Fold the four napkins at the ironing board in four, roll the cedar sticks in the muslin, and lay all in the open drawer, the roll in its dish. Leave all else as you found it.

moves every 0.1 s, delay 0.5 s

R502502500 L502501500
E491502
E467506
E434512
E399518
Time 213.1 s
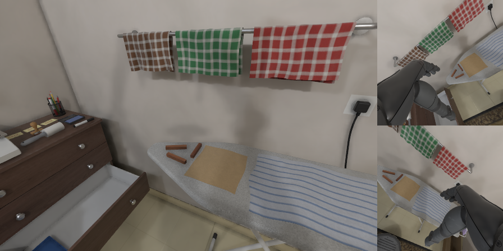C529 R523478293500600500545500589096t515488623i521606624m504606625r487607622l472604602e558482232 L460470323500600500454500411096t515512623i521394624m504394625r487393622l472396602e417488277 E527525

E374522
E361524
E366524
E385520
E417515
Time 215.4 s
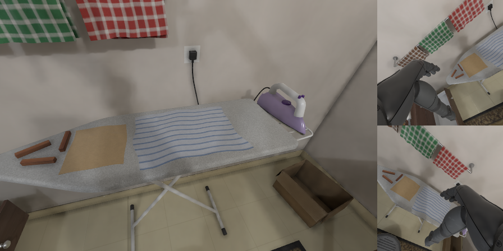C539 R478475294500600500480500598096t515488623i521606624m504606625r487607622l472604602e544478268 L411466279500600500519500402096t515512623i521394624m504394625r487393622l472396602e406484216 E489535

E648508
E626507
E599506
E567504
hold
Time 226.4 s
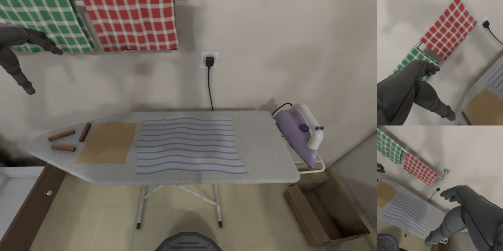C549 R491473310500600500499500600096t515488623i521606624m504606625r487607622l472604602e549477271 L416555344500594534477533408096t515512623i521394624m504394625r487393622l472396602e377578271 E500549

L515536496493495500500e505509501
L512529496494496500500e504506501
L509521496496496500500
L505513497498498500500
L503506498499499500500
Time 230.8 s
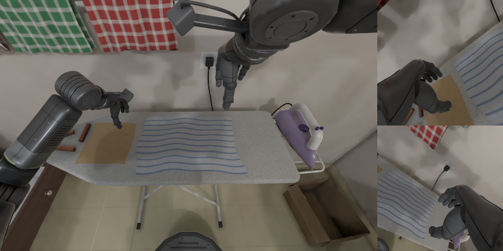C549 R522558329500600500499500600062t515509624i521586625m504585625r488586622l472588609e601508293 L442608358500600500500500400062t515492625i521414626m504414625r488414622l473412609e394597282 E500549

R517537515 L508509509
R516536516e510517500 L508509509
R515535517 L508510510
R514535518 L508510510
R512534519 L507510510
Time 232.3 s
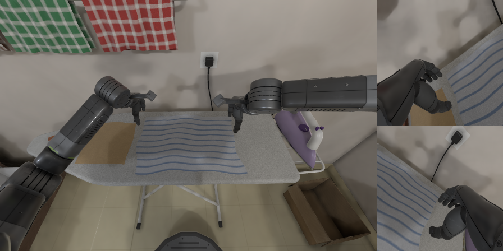C549 R542611356500600500499500600062t515509624i521586625m504585625r488586622l472588609e611538299 L452621374499600500500500400062t515492625i521414626m504414625r488414622l473412609e407600290 E500549

R503524534e481513514 L503515514
R501521533e479511513 L502514513
R501518530e480512512 L502512512
R500514523e484511509 L501510509
R500510516e487507507 L501507506
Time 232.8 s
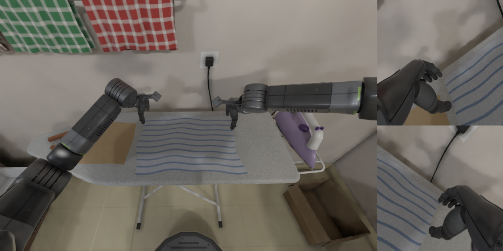C549 R544624371500600499499501600062t515509624i521586625m504585625r488586622l472588609e605546305 L454628381499600499500499400062t515492625i521414626m504414625r488414622l473412609e412601293 E500549

R500505509 L500504502
hold
hold
L500501499
hold
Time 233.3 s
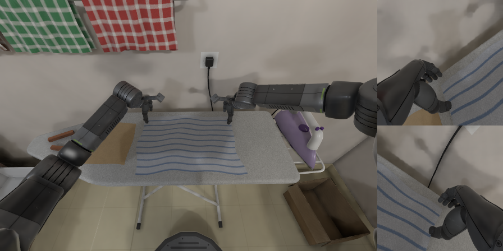C549 R545634387500600499499501600062t515509624i521586625m504585625r488586622l472588609e595553310 L455634388499600499500499400062t515492625i521414626m504414625r488414622l473412609e416601296 E500549

hold
hold
R500501498
hold
hold
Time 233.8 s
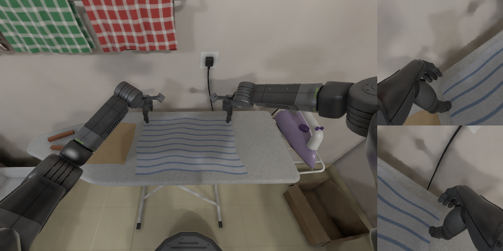C549 R545635389500600500499500600062t515509624i521586625m504585625r488586622l472588609e593554312 L455635389500600500500500400062t515492625i521414626m504414625r488414622l473412609e417601296 E500549

hold
R501501499 L499501499
R501503499 L499503499
R501504499 L499504499
R501505499 L499506500
R501506499 L499506500
R502506499 L499507500
R501506499 L499506500
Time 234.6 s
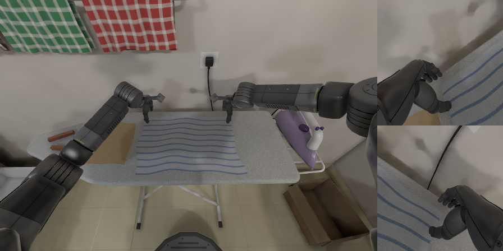C549 R545636389500600500499500600062t515509624i521586625m504585625r488586622l472588609e594554311 L455635389500600500500500400062t515492625i521414626m504414625r488414622l473412609e417601296 E500549

R502506499 L499507500
R501507499 L499506500
R502506499 L499507500501499499500
R501506499 L499506500
R501506499 L499507500
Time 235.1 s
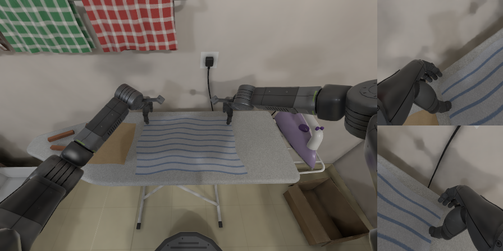C549 R546638389500600500499500600062t515509624i521586625m504585625r488586622l472588609e594556311 L455638389500600500500500400062t515492625i521414626m504414625r488414622l473412609e417602296 E500549

R500506499 L499506500
R500506499 L500507500
R500506499 L500506499
R501507499 L500506499
R501507499 L499507499
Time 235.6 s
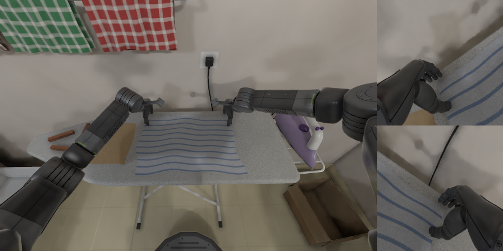C549 R547641389500600500499500600062t515509624i521586625m504585625r488586622l472588609e594557311 L454641390500600500501500400062t515492625i521414626m504414625r488414622l473412609e418603295 E500549

R500506499 L500507499
R499506499 L500507499
R500500499m500501500 L500500499t501500500
Rt501500500
hold
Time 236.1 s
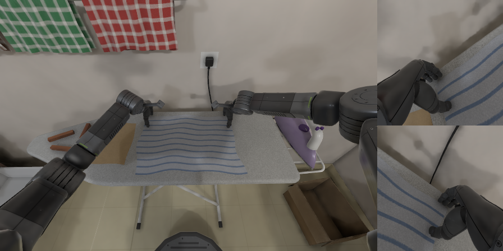C549 R547644389500600500499500600062t515509624i521586625m504585625r488586622l472588609e593559311 L454644390500600500501500400062t515492625i521414626m504414625r488414622l473412609e418603295 E500549

L500501499
hold
hold
R500501498 L500501499
R500502499 L500502499
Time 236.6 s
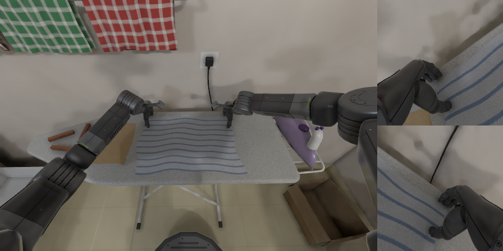C549 R547645389500600500499500600062t515508624i521586625m504586625r488586622l472588609e593560312 L454645390500600500501500400063t515492625i521414626m504414625r488414622l473412609e419603295 E500549

R500503499 L500503499
R499504499 L500504499
hold
R500505499
hold
R500504498500500500500t500500501m500500501
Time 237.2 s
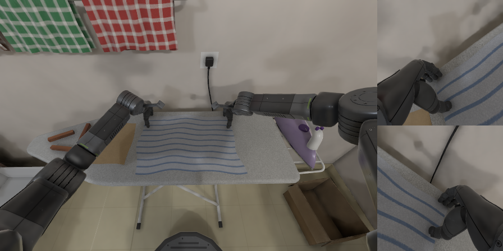C549 R547645389500600500499500600062t515508624i521585625m504586625r488586622l472588609e593560312 L454645390500600500501500400063t515492625i521414626m504414625r488414622l473412609e419604295 E500549

hold
hold
R500505498 Lt500500499
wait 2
Rt501500500
hold
Rt501499500i500499500m500498500r500498500l500499500 Lt500497501i500501500m500502501r500502500l500501500
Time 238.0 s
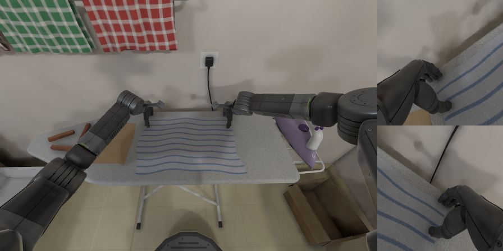C549 R547645390500600500500500600062t515508625i521585625m504585626r488586622l472588609e593560312 L454645391500600500501500400063t515492624i521414626m504414625r488414622l473412609e419603295 E500549

Rt500503500i500495500m500495500r500495500l500495500 Lt500493501i500504500m500505500r500505500l500504500
Ll500504500
R500504498i500495500m500495500r500495500l500496500 Lt500494500i500504500m500505500r500505500l500504500
Ri500495500m500495500r500495500l500496500 Li500505500m500505500r500505500l500504500
Rt500503500i500495500m500495500r500495500l500496500 Li500505500m500505500r500505500l500504500
R500505499i500495500m500495500r500495500l500496500 Lt500495500i500505500m500505500r500505500l500504500
Ri500495500m500495500r500495500l500496500 Lt500494500i500505500m500505500r500505500l500504500
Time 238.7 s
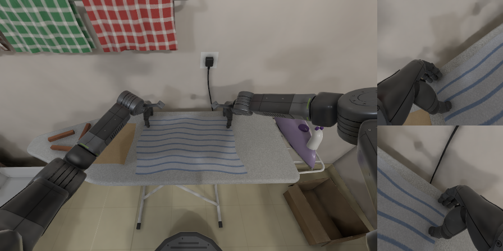C549 R547645390500600500500500600060t515508625i521583625m504583626r488583622l472585609e593560312 L454645391500600501501501400060t515492624i521417626m504417625r488417622l473415610e419604295 E500549

R500504499t501504500i500495500m500495500r500495500l500496500 Li500505500m500505500r500505500l500504500
Ri500495500m500495500r500495500l500496500 Li500506500m500505500r500505500l500504500
Rt501505500i500494500m500495500r500495500l500496500 Lt501494500i500506500m500505500r500505500l500504500
Rt500506500i500494500m500495500r500495500l500495500 Li500506500m500505500r500505500l500504500
Ri500494500m500495500r500495500l500495500 Lt501494500i500507500m500505500r500505500l500504500
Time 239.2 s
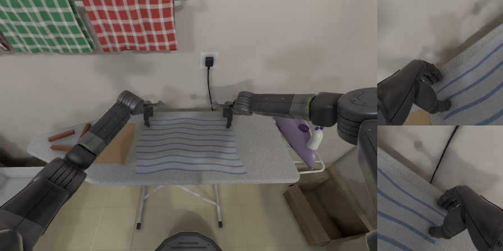C549 R547645390500600500500500600054t514508625i521576626m504578626r488576622l472579609e593561312 L454645391501600500501500400052t514489624i521421626m504424625r488424622l473421609e419603295 E500549

Rt500507500i500493500m500495500r500495500l500495500 Lt500494500i500507499m500505500r500505500l500504500
Rt500507500i500493500m500495500r500495500l500495500 Lt500494500i500507499m500505500r500505500l500505500
Rt500507500i500492500m500494500r500495500l500495500 Lt500494500i500507500m500505500r500505500l500505500
Rt500507500i500492499m500494500r500495500l500494500 Lt500493500m500505500r500505500l500505500
Rt500508500i500491499m500494500r500495500l500494500 Lt500493500i500505500m500505500r500505500l500505500
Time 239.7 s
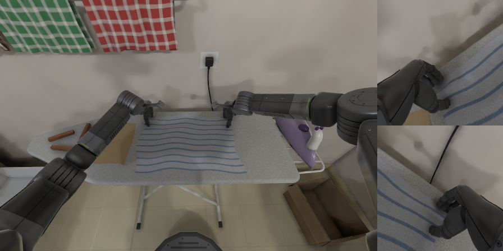C549 R547645390500600500500500600044t515511625i521570626m504570626r488568622l472572609e593561312 L454645391501600501501501400041t515486624i521428626m504432625r488432622l473427609e419603295 E500549

Rt500508500i500492499m500494500r500495500l501494500 Lt500492500i500507500m500505500r500505500l500506500
R501505498t501509500i500494500m500494500r500495500l501494500 L500503499t500495500m500505500r500505500l500506500
R501505499t501505500i500494500m500494500r500495500l500494500 Lt500497500i500506500m500505500r500505500l500506500
Ri500494499m500494499r500494500l500494500 L500504500i500507500m500505500r500505500l500506500
R501504500t500504499i500493499m500494500r500494500l500494500 Li500507499m500505499r500505500l500506500
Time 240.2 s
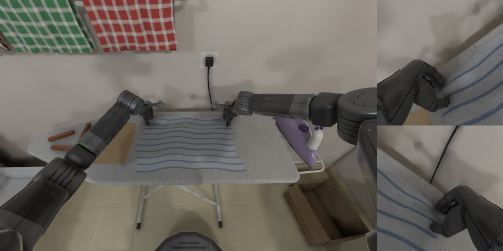C549 R547645390500600500500500600029t515517625i521561626m504562626r488560622l472564609e593561312 L454645391501600500501500400029t515482625i521436626m504439625r488440622l472434610e419603295 E500549

Rm500494500r500494500l500494500 Li500508499m500505500r500506500l500506500
Rm500495500 Li500507498m500505500r500505500l500506500
Rt501520496i499496498m500498498 Lm500504500l501505500
Rt503535490i498488495m501495496 Lt502479496i499506498m500503498
Rt505546481i498482490m501492494 Lt503464489i498513494m500506496
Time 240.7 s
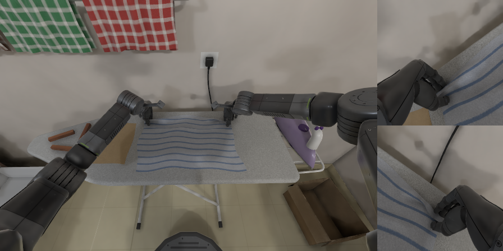C548 R547645390500600500499500600017t515520625i521551625m504552625r488552622l472555610e593560312 L454644391500600500501500400019t515480625i521445627m504447626r488447622l472444610e419603296 E500549

Ri499483491m501492495r500499500 Lt506452480i498519490m501509494
R500503499t505534483i500481490m501491495 Li497518490m501509496
Rm500490495 Lt505462482m502509496
R500504499i497480489m500489495 L499503500t505463482i497520489m502508496
Rt506531484
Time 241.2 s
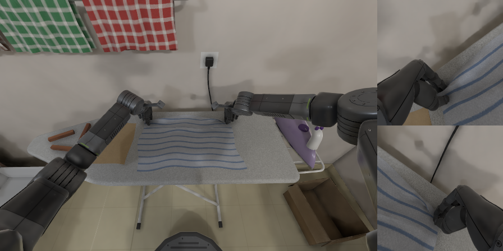C549 R547645390500600500499500600000t515536622i518545624m504547624r488548622l472549610e593561312 L454645390500600500501500400004t515473624i521455624m504453624r488453622l473451610e419603295 E500549

L499504500t504463481
hold
Rt505532483
hold
hold
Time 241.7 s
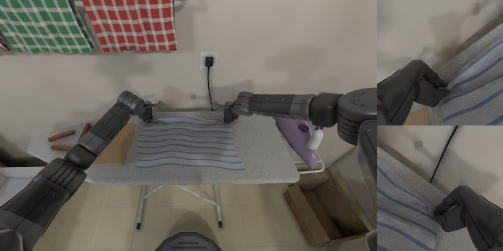C549 R547645390500600500500500600000t515540622i521546624m505546624r488547622l472549610e593561312 L454645390501600500501500400000t516464623i521453625m504456623r488453622l473451610e419604295 E500549

hold
hold
hold
R499504499
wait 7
R499503499
hold
R499504499
hold
hold
hold
hold
hold
hold
R499501499 L499502499
R499498498 L499499498
R499494498m500489494 L499495498
R500489497 L499490497500500501500
R500486496 L499486495
R500485495501500500500 L500484494501500500500
R500485494503500500500 L500485494503500500500
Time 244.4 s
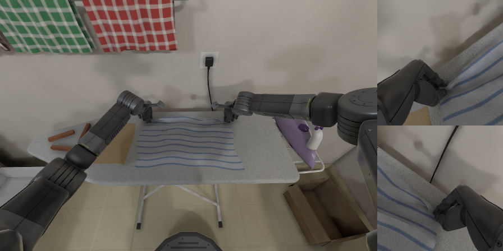C549 R547645390500600500500500600000t515541622i521546624m505546625r488547622l472549610e593561312 L454645390500600500501500400000t516463623i521452625m504456624r488453622l473451610e419603295 E500549

R499485494504500500500 L500486493504500500500
R500487493504500500500 L500487492504500500500
R500487491504500500500 L500487491504500500500
R500487490504500500500 L499487491504500500500
R500487490505500500500e510491494 L500488490504500500500
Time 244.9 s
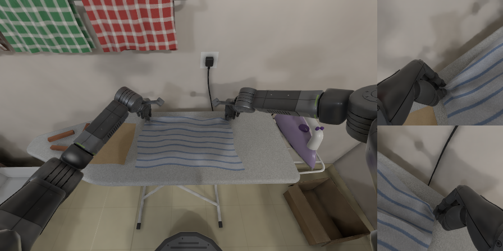C549 R547639388500600501499499600000t515543622i522547625m504546625r488547622l472549610e595558310 L454639388500600501501501400000t516463623i521452625m504456624r488453622l473451610e417603294 E500549

R500489490504500500500 L500489489504500500500
R500491490504500500500 L500490490504500500500
R500493492 L500492492503500500500
R500495494502500500500 L500495494502501500500
R500497496
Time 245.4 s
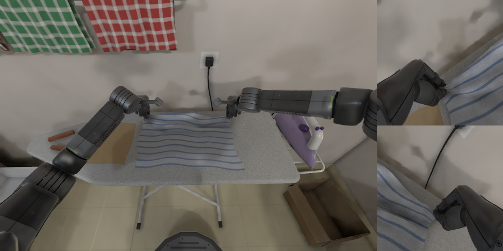C549 R547632385500600508499492600000t515543622i522547625m504546625r488547622l472549610e601555308 L454632385500600508501508400000t516463623i521452625m504456624r488453622l473451610e413604291 E500549

hold
hold
L500500499
hold
hold
